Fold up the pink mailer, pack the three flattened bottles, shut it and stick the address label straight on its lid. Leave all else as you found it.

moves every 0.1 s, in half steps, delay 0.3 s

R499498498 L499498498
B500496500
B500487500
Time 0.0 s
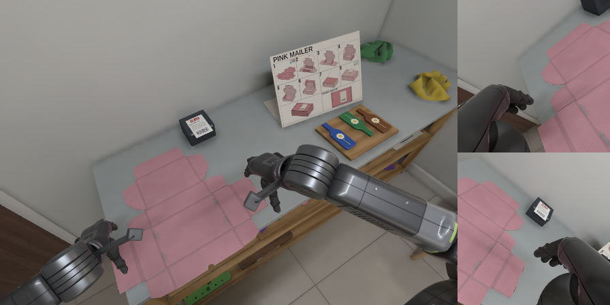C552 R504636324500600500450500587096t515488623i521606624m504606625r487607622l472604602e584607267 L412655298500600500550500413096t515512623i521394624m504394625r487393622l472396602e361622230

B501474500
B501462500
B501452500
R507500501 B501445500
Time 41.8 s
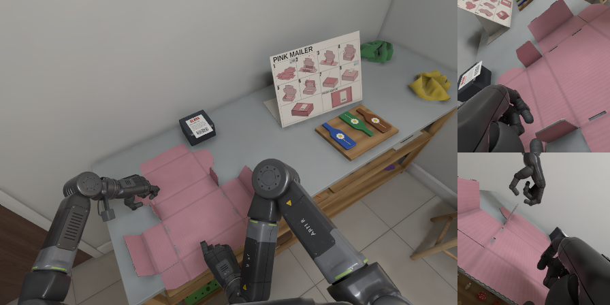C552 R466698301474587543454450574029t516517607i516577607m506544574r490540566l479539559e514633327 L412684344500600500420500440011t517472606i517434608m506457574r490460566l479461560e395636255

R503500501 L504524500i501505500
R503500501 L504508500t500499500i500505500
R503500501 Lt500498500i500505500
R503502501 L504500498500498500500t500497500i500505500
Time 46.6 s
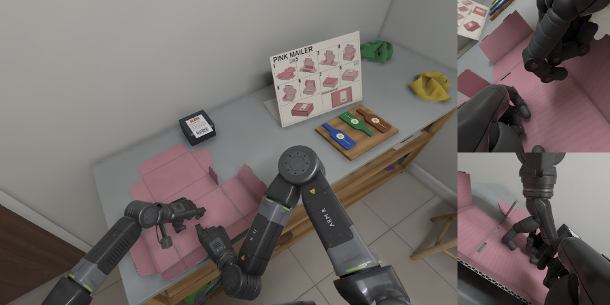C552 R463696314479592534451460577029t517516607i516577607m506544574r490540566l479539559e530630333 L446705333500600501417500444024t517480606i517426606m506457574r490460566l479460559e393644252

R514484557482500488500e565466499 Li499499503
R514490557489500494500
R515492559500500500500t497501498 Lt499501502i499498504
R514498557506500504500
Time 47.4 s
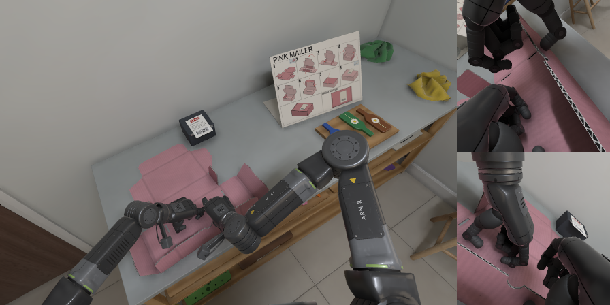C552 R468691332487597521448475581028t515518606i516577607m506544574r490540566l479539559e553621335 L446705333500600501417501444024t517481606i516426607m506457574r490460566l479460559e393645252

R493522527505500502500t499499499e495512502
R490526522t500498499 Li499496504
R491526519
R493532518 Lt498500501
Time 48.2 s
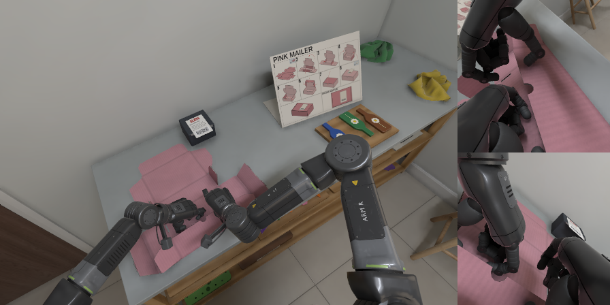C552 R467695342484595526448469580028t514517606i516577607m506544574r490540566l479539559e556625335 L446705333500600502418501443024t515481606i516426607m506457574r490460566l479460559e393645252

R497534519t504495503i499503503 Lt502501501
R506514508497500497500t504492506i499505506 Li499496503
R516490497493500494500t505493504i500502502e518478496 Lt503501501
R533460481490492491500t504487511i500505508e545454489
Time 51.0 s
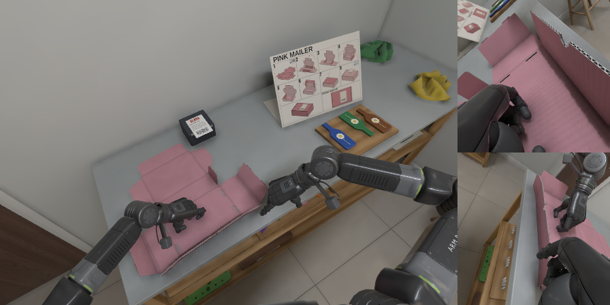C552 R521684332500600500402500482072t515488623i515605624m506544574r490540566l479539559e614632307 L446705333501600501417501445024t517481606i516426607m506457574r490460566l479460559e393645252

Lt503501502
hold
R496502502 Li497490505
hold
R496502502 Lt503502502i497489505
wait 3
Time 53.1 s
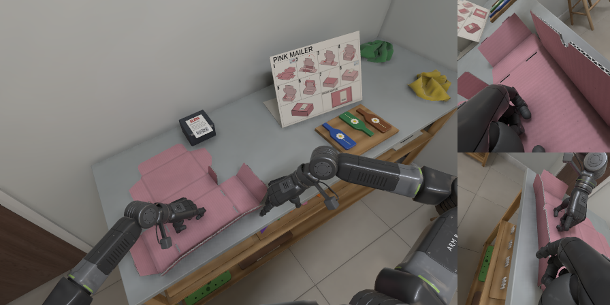C552 R520684333500600500402500482073t515488623i518606624m505545592r490540566l479539559e613632308 L446705333501600502417501445024t517480606i516426607m506457574r490460566l479460559e392645252

Rm500509499 Li496486505
hold
Rm500502500
R495504504t500502501i501498501m500498500
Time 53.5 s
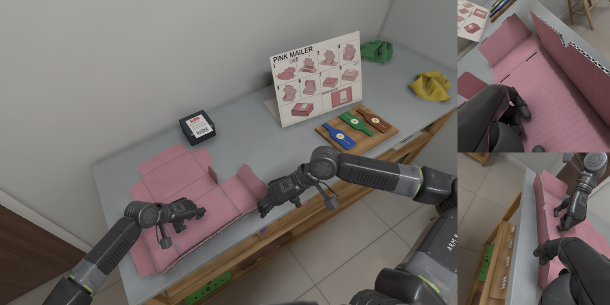C552 R520684333500600500402500482096t515488623i523605624m506601625r490540566l479539559e613632308 L446705333501600502417501445024t517480606i516426607m506457574r490460566l479460559e392645252

R489522514500496500500
R485536524500494500500t500505501i500496501m500496500e476488526 Li497486504
R486536533t500504501i500497501e474486525
R490522537500504500500t500502501i500495501m500496501 Lt503504502
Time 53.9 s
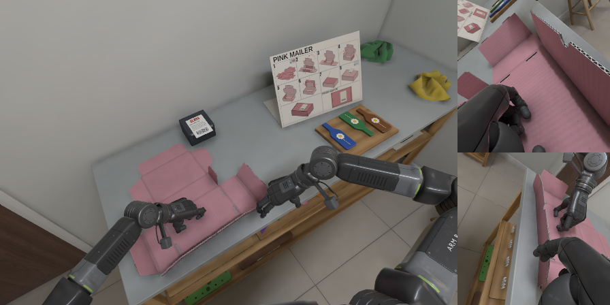C552 R520684333500600500402500482096t515488623i523605624m506606625r490540566l479539559e613632308 L446705333501600502417501445024t517480606i516426607m506457574r490460566l479460559e392645252

R489510534500520500500t500502501i500498501m500499501
R484504529500532500500t500507502i500496501m500497501r500500499
R480500520502534499500t500513502i500495501m500495500r500500497l500500498 Lt502504502i497489504
R481498515502530499500t500518502i499492501m500492500l501500497 Lt499499500i499500501r500500499
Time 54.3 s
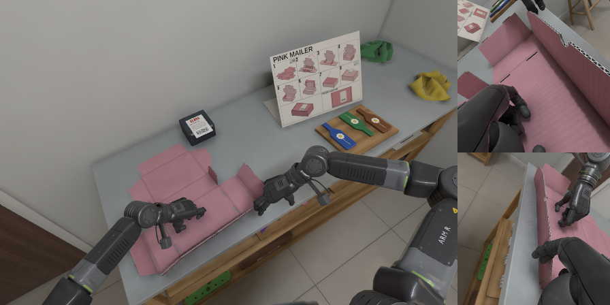C552 R518691339500600500402500481094t515492624i524600625m506601625r490540566l479539559e608630313 L446705333501600502417501444025t518480606i516424607m506457574r490460566l479460559e393645252

R479498512500528500500t500515501i499493501m499493500r500500497e494500505 Lt499495499i501505499m500500497r500500497l500500498
R477498512500528500500t500506500i500496500m499497500r500500497l501501497e491500509 Lt499492498i501508498
R474500510500528500500t500506499i500496500m499497500r500500497 Lm500500497r500500497l500500497
R471498509500526500500t501505499i500496500m500497500r500500497l500500498 Lm500500497r500500497
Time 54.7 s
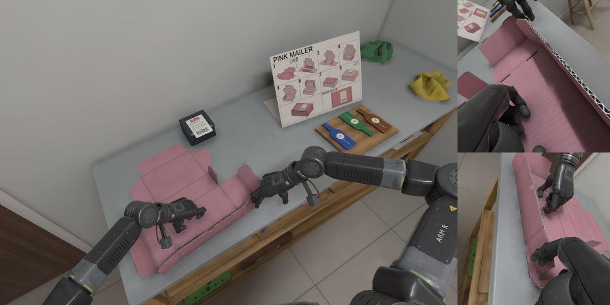C552 R515691343500600500400500500075t515504627i524594627m507595626r490540564l479539558e608629313 L446705333501600501417501444025t518481606i516424607m506457574r490460566l479460559e393645252

R470498507500526500500t500506498i500496499m500496499r500500497l500500498 Lt500496501i500501501m500500497l501499498
R470500507500526500500t500502499i500496499l500500498 Lt500499501i500499501m500500497r500500497l501499498
R469500505500526500500t499487499i501504499m500503500r499502505l500499502 Lt500500502i500497502m500500497l500499498
R468500501500526500500m500506500r500500507l500499503 Lt500502502i499496502r500499498l500500498
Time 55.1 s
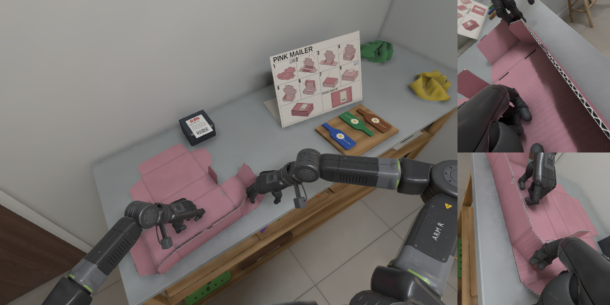C552 R510691345500600500402500519059t515515626i523588627m506589626r490540560l479540555e605628315 L446706332499600501417499444019t517478605i517431605m507457570r490460563l479460556e393645252

R469500499500524500500r500502505
R467500495500526500500t500498499i500498499m500502500r500500502l500500502 Li499495502m500500502r500499501l500501501
R459500492500532500500m500498500r500500501 Lt499503502m500500503r500500502l500501502
R451500484500538500500m500496500l500500503 Li499496502m500500504r500500503l501501503
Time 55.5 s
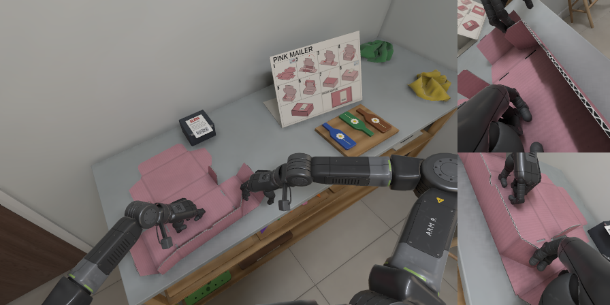C552 R504691346500600500407500537068t515506625i524588626m506589625r490540564l479539556e600625319 L446706333499600501417500444018t517477604i518431605m507456566r490460560l479459554e393645252

R449500479499542498500t500503500i500499500m500495500
R452500475499542498500t500505500i500497500m500499500 Lm500500502r500500502l501500502
R458498475500538500500t501511500i500494500m500497500r500500498l501501499e435480527 Lm500500502r500500502
R462498473500536500500t501513500i500493500m500495500r500500497l501501497e436482524
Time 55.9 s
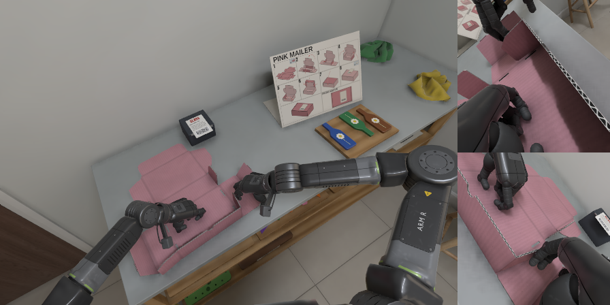C552 R496691344500600500418500557066t515506624i523586625m507588625r490541566l478539558e591623325 L446706333499600501417500444020t517478605i517429605m507457570r490459562l479461556e393645252

R469498474502534499500t501517499i500491500m500491499 Ll500500501
R473500473500528500500t500511499i500493500r500500497l501500497 Lm500500501
R479500477500518500500t500512498i500491499m500492499r500500497 Lr500500501
R483500481500508500500t501510498m500494499l500500498
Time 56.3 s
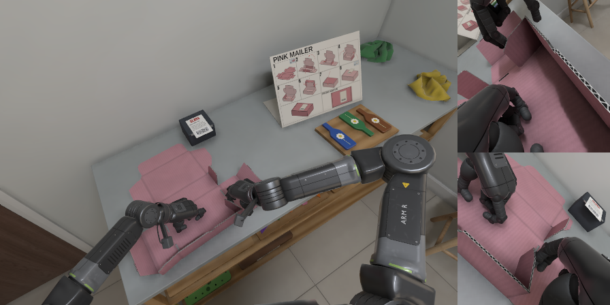C552 R488691339500600500435500576048t516518624i523579625m506583625r490541564l479540557e578620330 L446706333499600501417500444020t516478605i517429605m507457572r490459564l479460557e393644252

R486500484t502512497i500491499m500492499r500500497l500500498
R490498487t502512497i500492499m500493499l500500498
R491498491i500493499m500494500r500501497l500501498
R492498492t502509498i500493499m500495500l500501498
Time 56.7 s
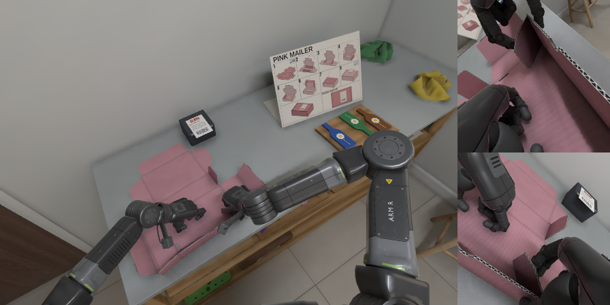C552 R485691335500600500444500583031t514526623i523571625m506575624r490540561l479540555e573619331 L446706333499600501417500444020t516478605i517429605m506457573r490459565l479461558e393644252

R495498494t502508499m500496500
R496498495t502508498i499494499m500496499r499501498l500501499 Ll500500501
R496498495t502508498i499495499m500496499
Ri499495499m500496499r499501499l500501499
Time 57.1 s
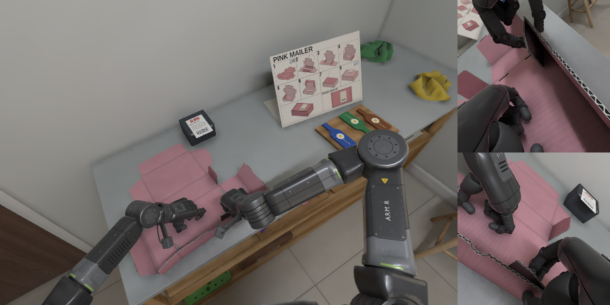C552 R483691333500600500444500583015t515535622i523563624m506566623r491541558l479541552e570619332 L446706333499600501417500444020t516478605i517429605m506457573r490459565l479461558e393644252

R496498495t501507499r500501499
R496500495i500496499m500498500
R494500496t501507498i500495499m500498500
R494500496t502508498i500494499m499498500r500501500
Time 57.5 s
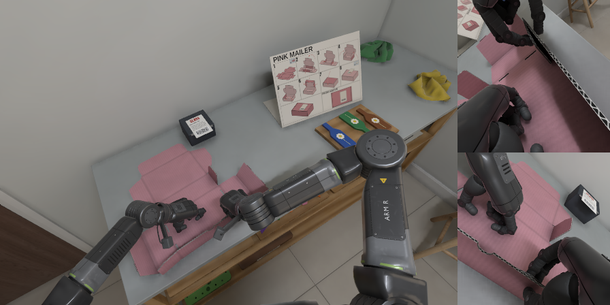C552 R483691332500600500444500583007t515538621i522559624m506562622r490542556l478542551e570619332 L446706333499600501417500444020t516478605i517429605m506457573r490459565l479461559e393644252

R495500494t503508498m499498500
R495500494t502505498i500496499m500499500
R494498496t501501499i500499499m501501500r500499500
R495494498t500499500i500501500m501502500
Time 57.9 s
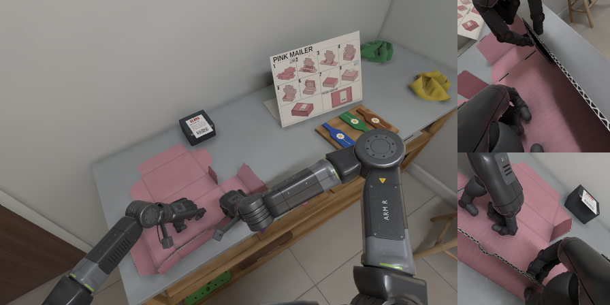C552 R482691332500600500444500583005t514539622i523559624m506559622r490543556l478542551e569619332 L446706333499600501417500444020t516478605i517429605m506457573r490459565l479461559e393644252

R496492500t501499500i500502500m500503500
R500482504501496502500t501499500i500502500m500503500
R508450514503484503500t501498500i500503500m500503501e541478484 Le499512498
R517426523505472506500t501492500i500508500m500508501r500499502l500499501e568474472
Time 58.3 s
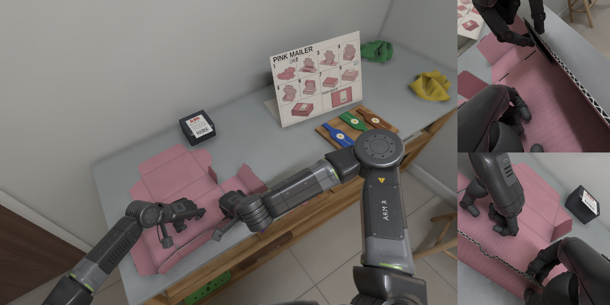C552 R482691331500600500444500583007t513537622i523560624m506559622r490542556l478542551e568619332 L446706333499600501417500444020t516478605i517429605m506457573r490459565l479461559e393644252

R525434531505464511500t501489501i500510500m500508502r500499506l501498505
R529460535503460512500t501489502i500507501m500507502r500499505l500499504
R531480539501460513500l501498504
R529486540501460513500m500502501r500500502l500499504
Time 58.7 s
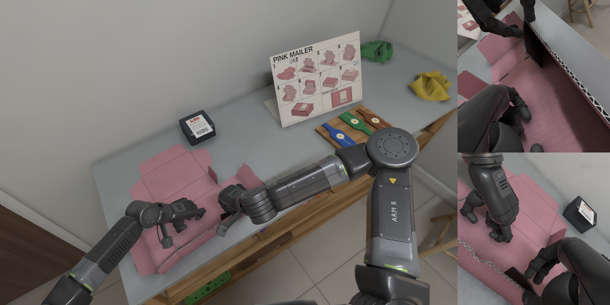C552 R483682334498600502436497577016t514533623i523564625m506564623r490542556l478542551e575616330 L446706333499600501417500444020t516478605i517429605m506457573r490459565l479461559e393644252

R529490542502460514500r500500502l501499504
R529490542502458514500r500500502l500500503
R531492541502458514500r500500502
R529492542502458514500i501501500r500500502l500500501
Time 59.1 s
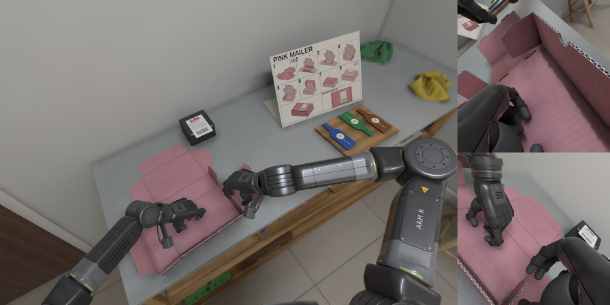C552 R489676342488599502417489555034t515522625i523571626m506571625r490541562l479539557e594621322 L446706333499600501417500444020t516478605i517429605m506457573r490459565l479461559e393644252

R529492542502460514500r500500502
R528490542504460514500
R529492542504458514500r500499501
R526494539501458513500t500502500i500499500
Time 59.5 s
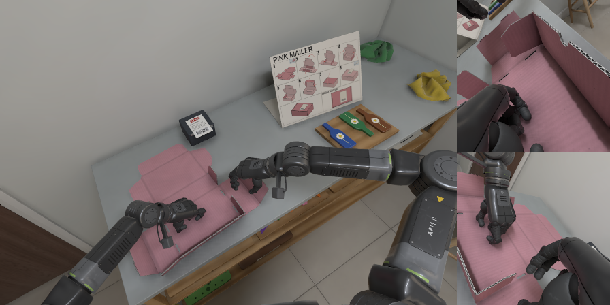C552 R494675349479598499407481533035t515522625i523571626m506571625r490541564l478539559e600626319 L446706333499600501417500444020t516478605i517429605m506457573r490459565l479461559e393644252

R524498540501458513500t500507498i499496499m500497499l500500499
R521502537502458514500t500502500i500499500m500499500l501500500
R521510537502458514500t500507498i499497499m500497499r500500499l500500499
R518516536502458514500t500498501i500501501m500500501r499500500l501500500
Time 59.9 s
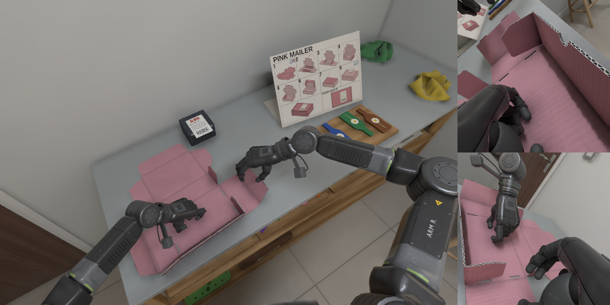C552 R500673358471595492404471504034t515523625i524572626m506571625r490540566l479539560e600632320 L446706333499600501417500444020t516478605i517429605m506457573r490459565l479461559e393644252

R515524533504460514500i500500501
R511530530504460514500i500500501r500500501l500500501e442542532
R510534528503462512500i500499500e435548531
R509534525500466509500e432546528
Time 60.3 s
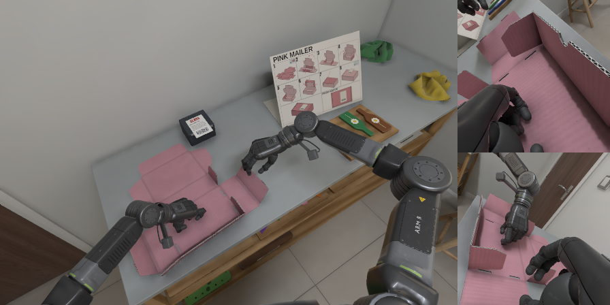C552 R504675364465593486409463480026t515528623i523569625m506569625r490540565l479539559e594636324 L446706333499600501417500444020t516478605i517429605m506457573r490459565l479461559e393644252

R506526519501474508500e440532522
R503520512502480505500e454522514
R500510504
hold
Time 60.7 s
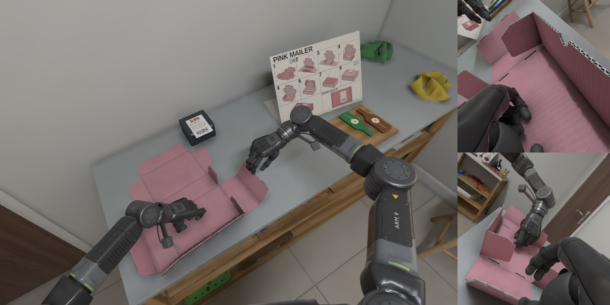C552 R506681370462590478421456457030t515524625i523569626m506570626r490540566l478539560e582644330 L446706333499600500417499444020t516478605i517429605m506457573r490459565l479461559e393644252

R500500500499500498500
R500498500
hold
hold
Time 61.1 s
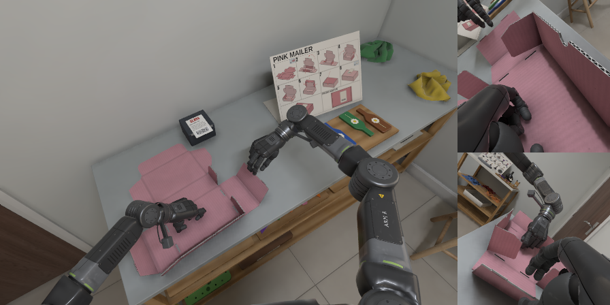C552 R507684371461589475427454450030t515524625i523569626m506570626r490540566l478539560e577647332 L446706333499600501417500444020t516478605i517429605m506457573r490459565l479461559e393644252

hold
hold
R499498498
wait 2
R490514493t500502500i500497500m500498500
R484528488t500506500i500493500m500494500e498526496
R477540484e498538495
R478536486t500506500i500493500m500494500e496536495
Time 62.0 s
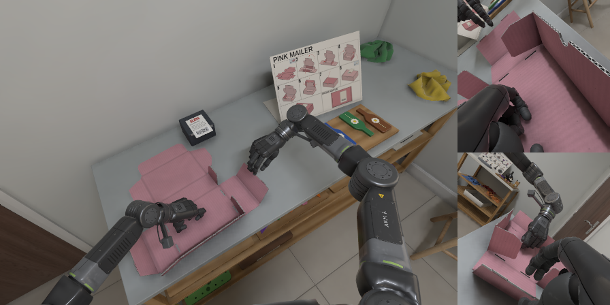C552 R507684371462589475426454450030t515524625i523569626m506570626r490540566l478539560e576647332 L446706333499600501417499444020t516478605i517429605m506457573r490459565l479461559e393644252

R484524489t500505500i500493500m500494500e497522497
R493508494t500505500i500493500m500494500
Rt500505499i500493499m500494499
Rt500505499i500493499m500494499
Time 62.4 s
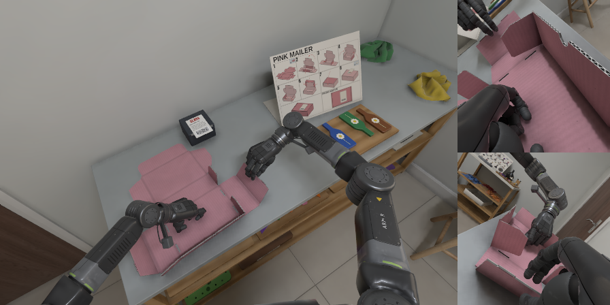C552 R503691368462589475426454450016t515531625i524561626m506563626r490540566l478539560e576653331 L446706333499600501417500444020t516478605i517429605m506457573r490459565l479461559e393644252

R498500501t500505500m500494500
Rm500495500
R497500499t500500499i500499500m499500500
Rt500505497i499496498m500499498r500501499l500500499
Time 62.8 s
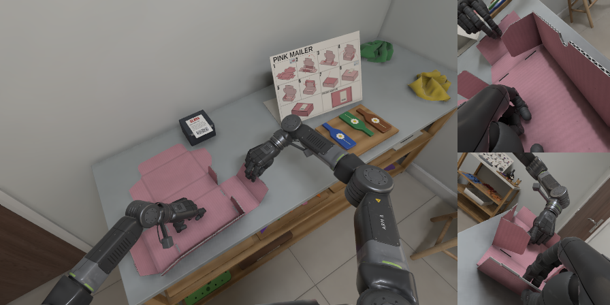C552 R503692368462589475426454450003t515536624i524553626m506555625r490540566l478539560e576653331 L446706333499600501417500444020t516478605i517429605m506457573r490459565l479461559e393644252

Rt501511495i498494497m500497497r500500497l501500497
R497498497t501514495i498493497m500495497
R491488495504500494500r500500497l501501497
R484474489510500487500t501512496r500500497l501501497
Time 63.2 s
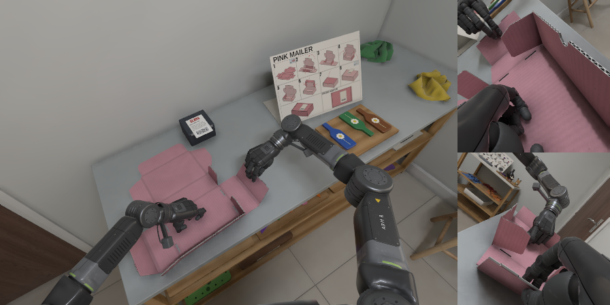C552 R503692368462589475426454450001t515536624i524552626m506553625r490540566l478539560e576654331 L446706333499600501417500444020t516478605i517429605m506457573r490459565l479461559e393644252

R478462486513500481500r500500497
R474456481514500478500r500500497l500500498
R465454476517500475500r500500497l500500498
R459452472519500474500
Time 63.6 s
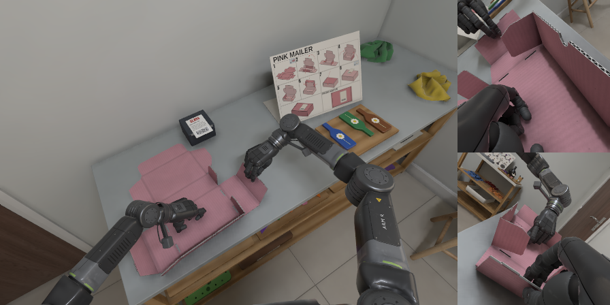C552 R501689367467592478424460449000t515538623i524552625m506552624r490540562l479540555e577650331 L446706333499600500417499444020t516478605i517429605m506457573r490459565l479461559e393644252

R452456467520500471500r500501497l500501498
R450460466520500471500e469454514
R446466463519500470500e462452513
R444472462519500470500e453454512
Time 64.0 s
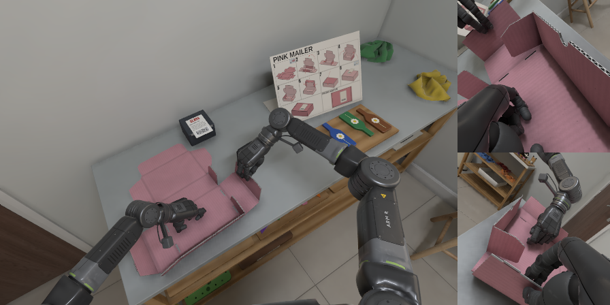C552 R495681363483598489419480445000t515539623i524552625m506553624r491540559l479540553e575643332 L446706333499600500417499444020t516478605i517429605m506457573r490459565l479461559e393644252

R441480461520500471500r499501499l500501499
R440488459520500471500
R444496462520500471500
R449502464518500472500t502511497i498492497r500502499
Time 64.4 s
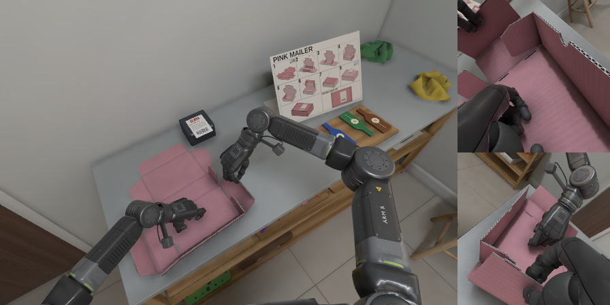C552 R487676358501600501417501444000t515539623i524552625m506553624r491541557l479541552e569636334 L446706333499600500417499444020t516478605i517429605m506457573r490459565l479461559e393644253

R455506468516500477500
R462508473512498482500t501508498i498494498m499496498r500501500
R480502485504498494500t500503499i499498499m500499499r500499500
R497494497495500504500t500500499i500500499m500501500
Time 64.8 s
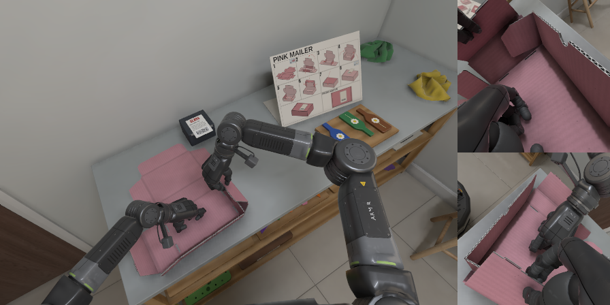C552 R477675351521597514419525446000t515539623i524552625m506553624r490542556l478542551e556630336 L446706333499600501417500444020t516478605i517429605m506457573r490459565l479461559e393644253

R510488507492500512500t500499500i500501500r500499500e526502499
R512484508490500513500t500501500i500499500m500499500e526500499
R517470510487500521500t500501500i499500500m500500499
R522460514482500528500t500498500i500503500m500504500
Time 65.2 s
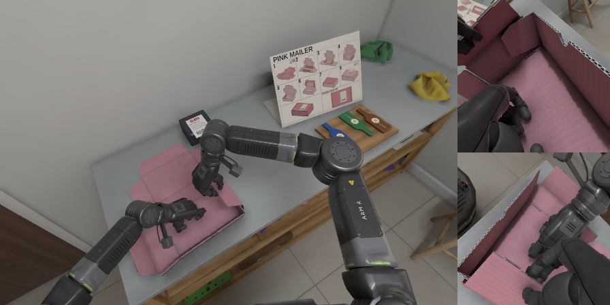C552 R473675348526595518421532447002t515537624i524554625m506554625r490542556l478542551e552628336 L446706333499600501417500444020t516478605i517429605m506457573r490459565l479461559e393644253

R528454518479500531500t500489499i500513500m500513499r500500503l500499501
R527458516478502529500t500495500i500506500m500505501r500499504l501497503 L498520495i499497502
R519472504485508520500t500493501i500507500m500506501r500499503l501498505 L498500495m500500501
R509488490491518509500t500492501i500508500m500507501r500499505 L498472495499500498500t500504501i499496502r500500501
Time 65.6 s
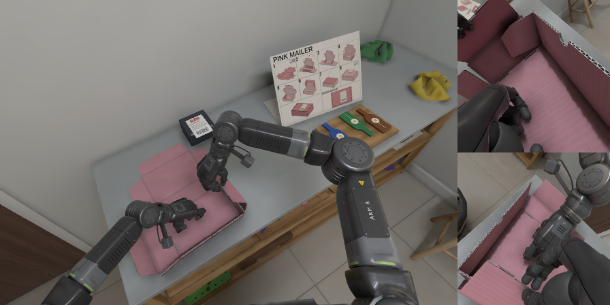C552 R476669350511599509418514445005t515535624i524555626m506556624r490542556l478542551e560630336 L446706333499600501417500444020t516478605i517429605m506457573r490459565l479461559e393644252

R504496474492528501500t500491500i500510500m500510500l500500502 L496430491501494497500t498509506i498490506m500500501
R507496466492534501500t500495500m500507500r500500504l500500502 L495392485502488499500t499512512i498486514m500500501e482438480
R510496463492538501500r500500502e543492489 L495378478502484499500t499514516i499486517e482426475
R509500465493538499500r500500502l500500502 L492388468500484500500t500517513i500485512e483430471
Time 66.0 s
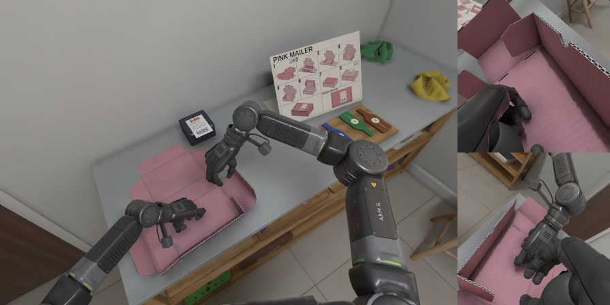C552 R478665351500600499414499449023t515527624i524565626m507565625r490541560l479539555e566632335 L446705333499600500417499444023t516480606i517427607m506457573r490459565l479461559e392644252

R506504469491538500500r500500502l500500502 L484414444500482500500t501518507i501488505
R505508472491538500500 L475448415498482501500t502515501i501489500
R505510472492540501500l500500502 L470476393499482498500t500508499i500491498
R506512473492538501500 L469488387499484498500t499505499
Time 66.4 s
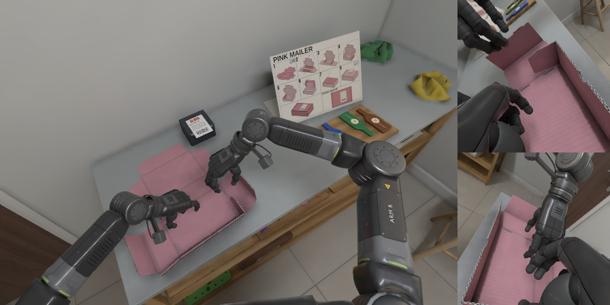C552 R480664343499600494403497474035t514522624i524572626m507571625r490540565l478539558e576631332 L445681328500600501424500435053t515499624i515406625m506457574r490459566l479461559e387628244

R506516475492538501500 L469496382500484500500e459492389
R507518477491538500500 L469498382498484501500i500499500e466494384
R508520479491538500500 L470498384498484501500e474500382
R506524480492538501500 L471500386497486499500e483508383
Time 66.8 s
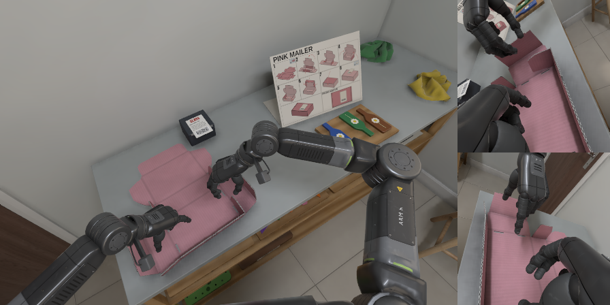C552 R481666339496599489400496497035t514522624i524572626m507571625r490540566l478539560e582631330 L440676311500600501431501428070t516511623i515396624m506457574r490459566l479461559e379625229

R507526482492540501500 L475512395497486499500e490516389
R507528482492540501500 L480526410498488501500e494528404
R507528482491538500500 L489540441e497530440
R506530484491538500500 L497544473e498524475
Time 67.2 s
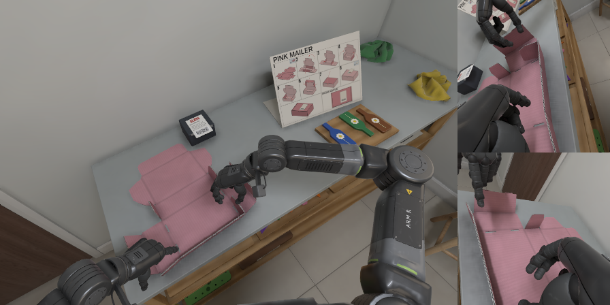C552 R482670335492599485403496523035t514522624i524572626m507571625r490540566l478539560e587631328 L434676288500600501439501421072t515512623i515394624m506457574r490459566l479461559e374625206

R506524484493536499500 L502530495e500506500
R508524483494534501500
R507518486494526501500 L502500499500500500500
R504514489496520500500
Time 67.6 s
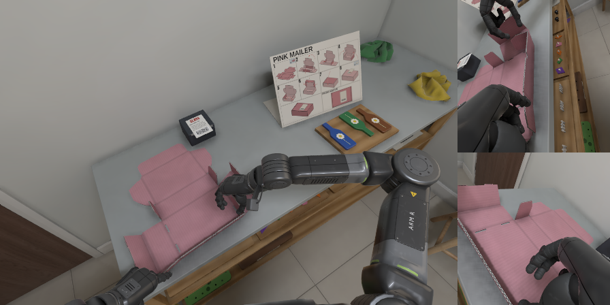C552 R483676331487598482412497548035t514522624i524572626m507571625r490540566l478539560e589632327 L431682275499600501444500417072t515512623i515395624m506457574r490459566l479461559e373630192

R502506495498512501500
hold
hold
hold
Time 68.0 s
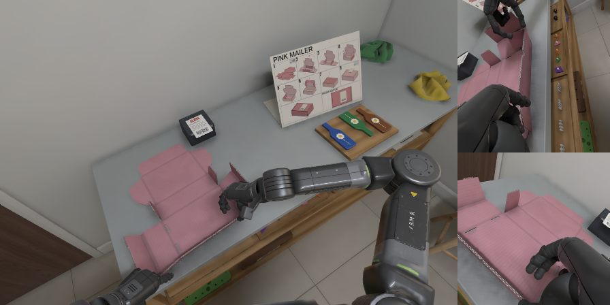C552 R484680329484597481423500564035t514522624i524572626m507571625r490540566l478539560e590632326 L432684275499600500444500417072t515512623i515395624m506457574r490459566l479461559e373630192

hold
hold
R503500497499500498500
L500500500
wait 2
L502498499
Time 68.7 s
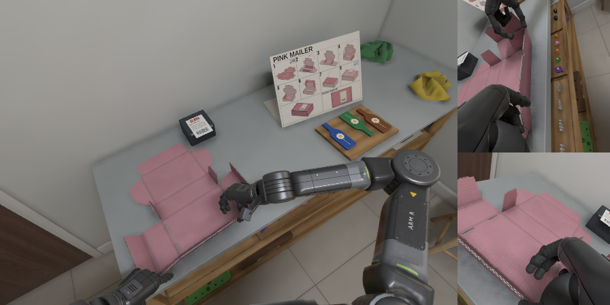C552 R484680329483597481425500566035t514522624i524572626m507571625r490540566l478539560e590633326 L432684275499600500444500417072t515512623i515395624m506457574r490459566l479461559e373630192

R502498499
Li501500500m500500501
Li503500500m499499511
Li506499500m498489532
Li507498500m499460547
Lm501441538
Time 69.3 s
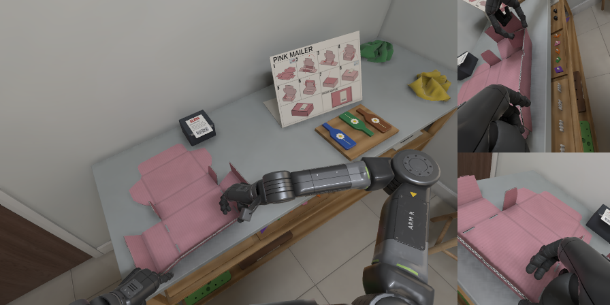C552 R484680328484597481425500566035t514522624i524572626m507571625r490540566l478539560e590633326 L432684276499600500444500417071t515512623i516395624m506457575r490459566l479461559e373630192

Li503497499m502455518
Lm501474502
Lm500489499
hold
